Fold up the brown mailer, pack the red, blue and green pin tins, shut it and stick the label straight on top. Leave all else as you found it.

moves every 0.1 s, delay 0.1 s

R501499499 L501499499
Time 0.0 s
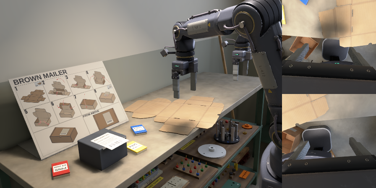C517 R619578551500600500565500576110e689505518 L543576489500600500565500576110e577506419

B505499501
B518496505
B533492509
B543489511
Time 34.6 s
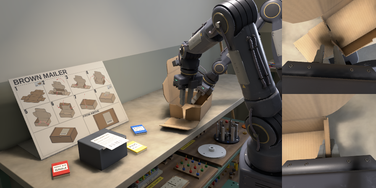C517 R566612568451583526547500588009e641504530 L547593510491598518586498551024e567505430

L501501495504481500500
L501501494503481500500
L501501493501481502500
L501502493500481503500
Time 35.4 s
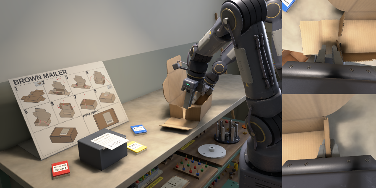C517 R566612568451583526547500588009e641504530 L548597506477596514551500586016e571504429

L499526508500494501500
L502523515
L506513518
L508502515
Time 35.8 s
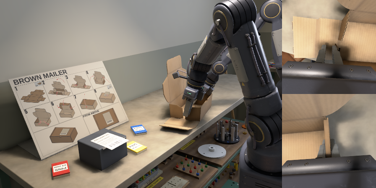C517 R566612568451583526547500588009e641504530 L548606511476596512546500589016e569505439

L503490500
L496483483
L486482468502500499500
L478486462503500499500
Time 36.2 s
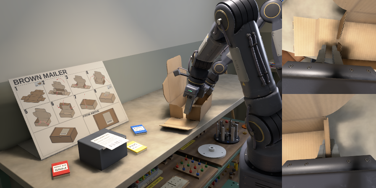C517 R566612568451583526547500588009e641504530 L547601506476596513546499589016e570504432

L471495459504500498500
L467504460504500498500
L465509460504500498500
L467513464503500498500
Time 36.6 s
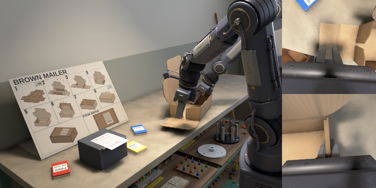C517 R566612568451583526547500588009e641504530 L534601489479596519546492588016e574504417

L475527476502500498500
L484539490501500499500
L494529498
L498511500
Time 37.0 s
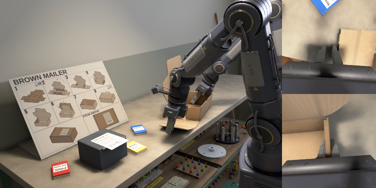C517 R566612568451583526547500588009e641504530 L526613482481596522546490588016e569505421

hold
hold
hold
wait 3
L504498506506500497500
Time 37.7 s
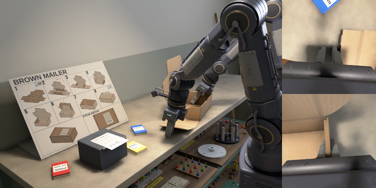C517 R566612568451583526547500588009e641504530 L526613482480596521546490588016e569505421

L506494511512500494500
L506483511515500492500
L505474510515500492514
L505479509515500493500
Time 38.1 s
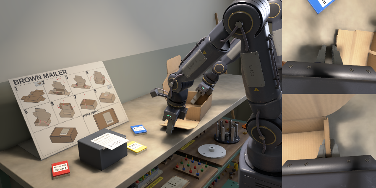C517 R566612568451583526547500588009e641504530 L528609486488592537544472585016e572505415

L506492511514499494530
L508502517515499496500
L510502525515498497534
L511491528514496499500
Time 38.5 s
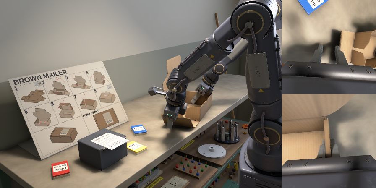C517 R566612568451583526547500588009e641504530 L531606493494582557540449576055e571506414

L511478529513495501509
L513478532512495503500
L514487535510495503496
L512497529505495504500
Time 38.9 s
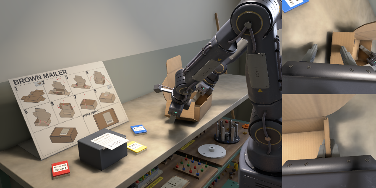C517 R566612569451583527548500588009e641504530 L536599506487571570537438570063e572506414

L509500522501496504500
L508501518499497505500
L508502517499498505500
L508503518499498505500
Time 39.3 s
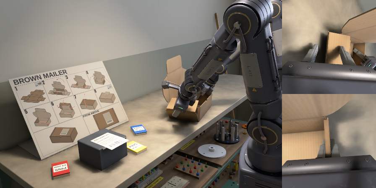C517 R566612569451583527548500588009e641504530 L539599513480569569537440571059e570505420

L507502516498498504488
L506500513496498504500
L505498510496499504500
L505497510496499504500
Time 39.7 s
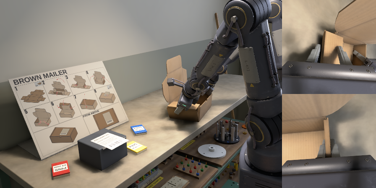C517 R566612569451583527548500588009e641504530 L541599519474570566538445574047e577502430

L504497510496499505500
L504497511496499505500
L503497510496499505497
L502501509493499505500
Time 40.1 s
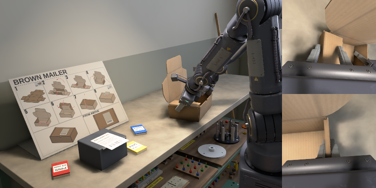C517 R566612569451583527548500588009e641504530 L543598523468573561541453578048e590500440

L501506508489500507490e544505540
L500514504485500509500e546510545
L498520499483500509500e545516547
L500523499483500508500
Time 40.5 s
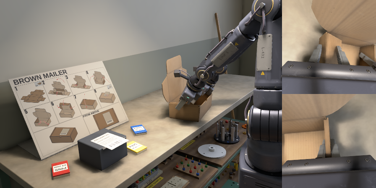C517 R566612569451583527548500588009e640504530 L542602525459579546545473585038e608504457

L500522499483500509500
L500517500485500508500
L500513500488500506487
L499509497493500504500
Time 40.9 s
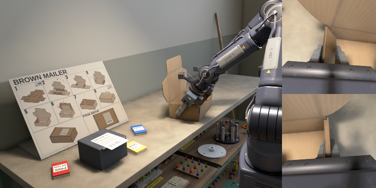C517 R566612569451583526548500588009e641504530 L542609525451582530546495589038e624515473

L498504495497500502474
L497503492500500500500
L495502490500500500473
hold
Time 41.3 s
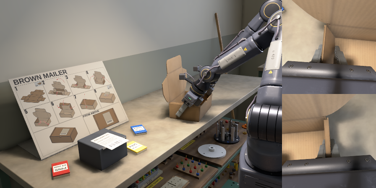C517 R566612569451583526547500588009e641504530 L541610523450583526547500588013e623515473

hold
hold
hold
L499500500501499501497
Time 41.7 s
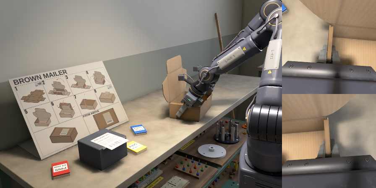C517 R566612569451583526547500588009e641504530 L541610522450582527547500588010e623515473

L500500501501499501497
L500500501
hold
hold
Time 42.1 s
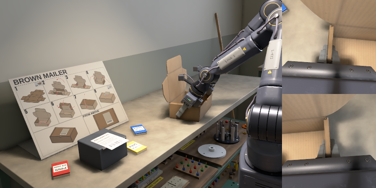C517 R566612569451583526547500588009e641504530 L541610522450582527547500588009e623515473

L500502501
L499504501
L499507500
L500511500
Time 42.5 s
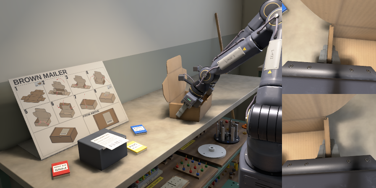C517 R566612569451583526547500588009e641504530 L541610522449582527547500588009e623515473

L500516500
L500519500
L500519500
L500517500
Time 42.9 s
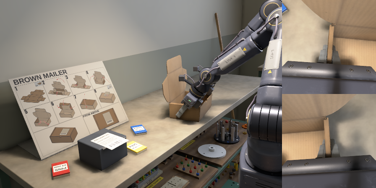C517 R566612569451583526547500588009e640504530 L541611522449582527547500588010e623515474

L500511500500500500507
L499507500
hold
hold
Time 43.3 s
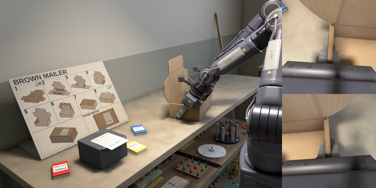C517 R566612569451583526547500588009e641504530 L541611522450582526547500588009e622515474

L499506501
hold
hold
R500506499501499502490 L499506501501500501504
Le495499502
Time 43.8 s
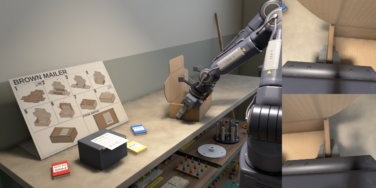C517 R566612569451583526547500588009e641504530 L541611522450582526547500588009e622515474

Le491497500
Le489496499
R499505499501499502521 L499506501501500501521e489496499
R498502499501500502500 L499503502e491497499
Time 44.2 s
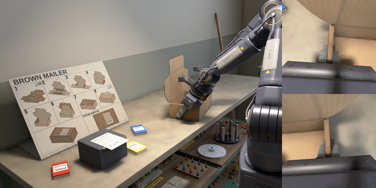C517 R566612569451583526547500588009e641504530 L541611522450582526547501588009e619513472

R497499500 L499499503
R497495500 L499496504
R498491499 L500492503
R504478496 L505480498
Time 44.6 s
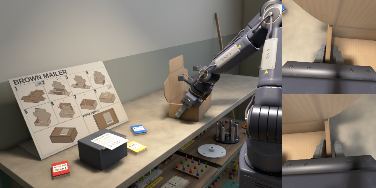C517 R565609569450583527547500588030e642504530 L541609523449582526547501588030e619512471

R511460493501499501506 L511462493501501500540
R514453495501494501500 L510452488e509485459
R512458502500488501500 L502455484500502500500e500485460
R508465511500484500500 L487470480498507499500e479483463
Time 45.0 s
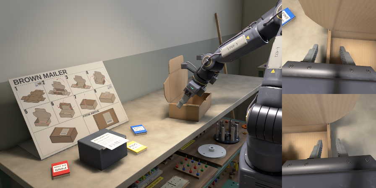C517 R570591569446582521537500593036e661502531 L543591518450582528550500587070e623507455

R504471515500482500500 L474489476496513498500
R501474515500481500500 L466502473496516497500
R501473515501480501500 L464508474496517497500
R501473515501480501500 L464511477496518497500
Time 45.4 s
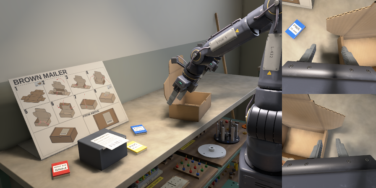C517 R571582575443582508514500599036e668503535 L532591509460586533566502575070e602500442

R501473516500480501500 L463512479496518497500
R493478515500481501500 L463513482496517497500e453504492
R483483514501483501500 L462513486496517497500e460507503
R484490510501489500500 L461514489496517497500e461509511
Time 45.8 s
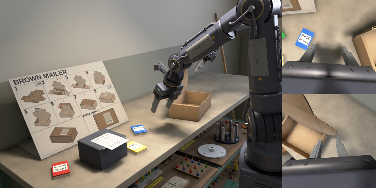C517 R567572582442581491485500599036e661504538 L514597502475590537585502553070e581501437

R492496504 L459514490496518497500e460512515
R499499500 L460514491496518497500
L460514492496518497500
L470510494497513498500
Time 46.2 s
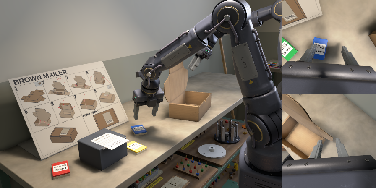C517 R566571582442581490483500599036e658505539 L499602499487592536595500533070e565507444

L487505497
hold
hold
hold
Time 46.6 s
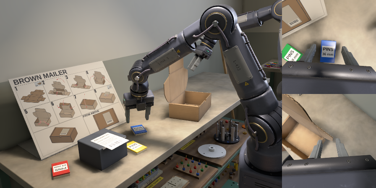C517 R566571582442581491484500599036e658505539 L496604498490593536596500528070e561509445

hold
hold
L501499498
hold
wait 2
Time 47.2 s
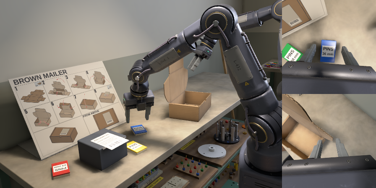C517 R566571582442581491484500599036e658505539 L496604498489593536596500528070e562509445

L500514499
L499526499500499500500
L499527499
L500516499
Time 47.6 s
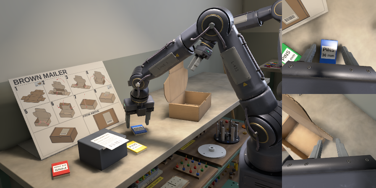C517 R566571583442581491484500599036e658505539 L495612498489593536596500529070e558511447

hold
L501501499
R501499499
L500500499500500500475
hold
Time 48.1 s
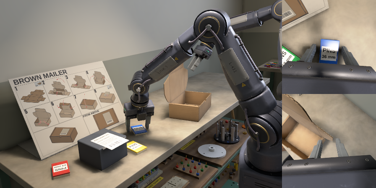C517 R566571582442581491484500599036e658505539 L495614497489593536596500529070e557512448

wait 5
L501499500500500500494
hold
hold
hold
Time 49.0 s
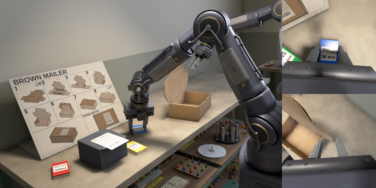C517 R566571582442581491484500599036e658505539 L495614498489593536596500529049e557512448

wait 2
L514483500500496500500
L528468501500492500500
L542465502500488501500
L547474503500485500500e544482484
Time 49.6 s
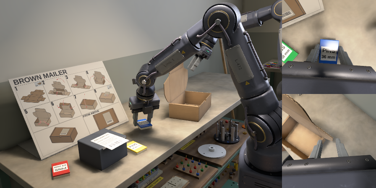C517 R566571582442581491484500599036e659504539 L508603498484593534591500541049e568505442

L548480505500484500500e542486486
L550481508500484500500e541489487
L549481513500483500500
L547481519500483499500
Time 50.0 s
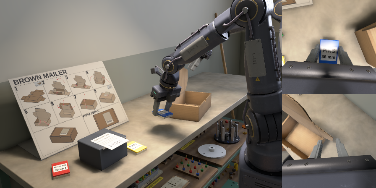C517 R566571582442581490484500599036e658505539 L527595503476593529579500562049e586501437

L542483527500484499500
L538486534500484500500
L531490541500483500500
L524495546501483500500
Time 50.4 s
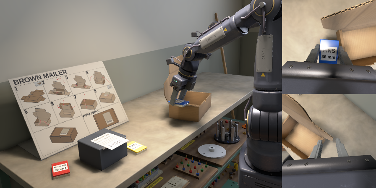C517 R566571582442581491484500599036e658505539 L541590518470593523562501579049e601501447

L518502549501484500500
L513508546501485500500e524521553
L507507528500491499500
L503503510
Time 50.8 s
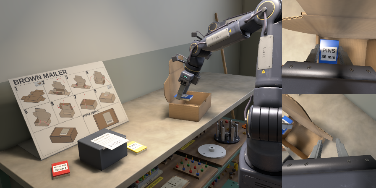C517 R566571583442581490484500599036e658504539 L545593534467593517547501588049e611508467

L500499499501500500500
hold
hold
hold
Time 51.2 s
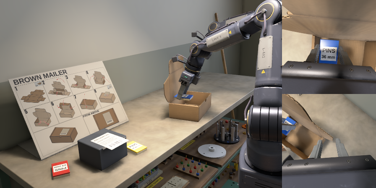C517 R566571583442581490484500599036e658504539 L545593534467593518548500588049e611508467

hold
hold
L500499498
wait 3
L502519499
L502538500
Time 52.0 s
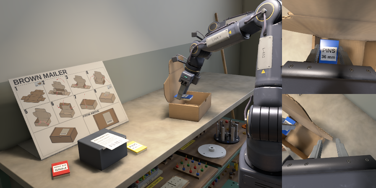C517 R566571582442581491484500599036e658504539 L546598534467593517548500588049e611509468

L499545501
L497538501
L498526500
L499514499500500500510
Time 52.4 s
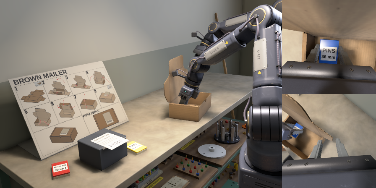C517 R566571583442581491484500599036e658504539 L545611534467593517547500588049e608513476

L500505499500500500506
hold
hold
hold
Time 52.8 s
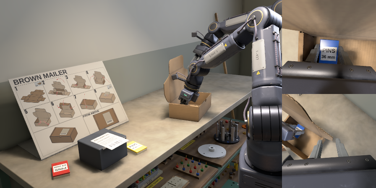C517 R566571583442581490484500599036e658504539 L545613534467593517547501588055e608513477

hold
hold
hold
L502478499
L502457499500500500515
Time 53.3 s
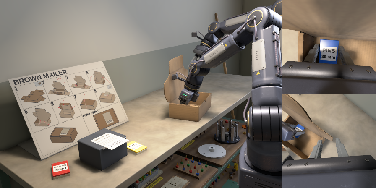C517 R566571583442581490484500599036e658504539 L545607535467593517548501588055e609513476

L501447496501499499500
L498452489500499499500e503488475
L491463475499498498500
L485476462499497498500
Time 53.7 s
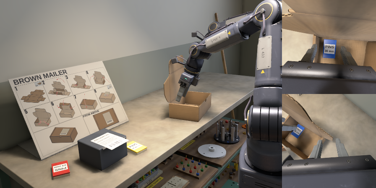C517 R566571583442581490484500599036e658504539 L543589528469593516545500589070e610507464

L479489453499497497500
L477497452498497497500
L473503455498497497500
L470507457498496498500
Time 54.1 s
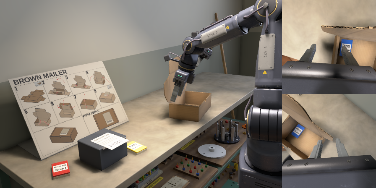C517 R566571582442581490484500599036e658504539 L535588511472595514542499591070e603502452

L466510460499496498500
L464511464499497497500e476500498
L461512469499497497500
L457511473499497498500
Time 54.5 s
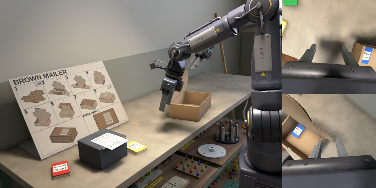C517 R566571582442581491484500599036e658505539 L520593496475596511538499593070e593502450

L455511478498497498500
L453510482499497497500
L453510485499497497500
L451510485499496498500
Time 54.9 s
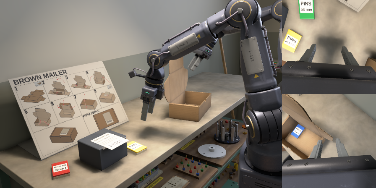C517 R566571582442581491484500599036e658505539 L500598488479597508534499594070e577506455

L453511486499497498500
L452510486499497498500
L451510485499497497500
L455509487499497498500
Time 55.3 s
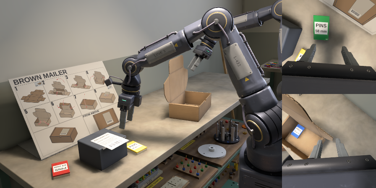C517 R566571582442581491484500599036e658505539 L480602482482598505530500596070e560514461

L472506491500498499500
hold
hold
hold
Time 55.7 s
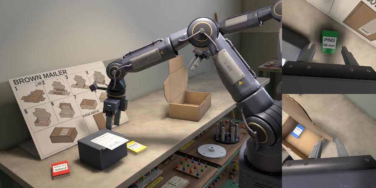C517 R566571582442581491484500599036e659505539 L473604480484598505528500596070e554518462

hold
hold
L500499500
L501499501
hold
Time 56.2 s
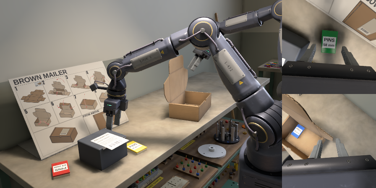C517 R566571582442581491484500599036e658505539 L473604480483598505528500596070e554518462

L501499500
hold
hold
L501514499
L500526498e493510510
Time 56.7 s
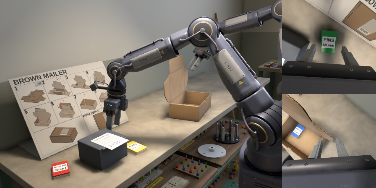C517 R566571582442581491484500599036e658505539 L473606480483598505528500596070e554519463

L500526498e493510510
L501517499e495506506
L501507500e497503502
Le498502501
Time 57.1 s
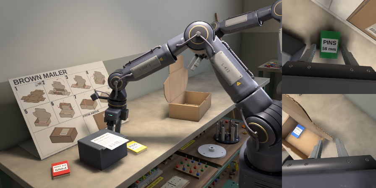C517 R566571582442581491484500599036e659504539 L473614480483598505528500596070e552521465

hold
L501499499500500500475
hold
hold
hold
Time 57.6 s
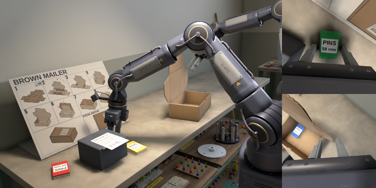C517 R566571582442581491484500599036e659505539 L473614480483598505528500596050e552521465

hold
hold
L501499500500500500494
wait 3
L515485502
L530472506500501500500
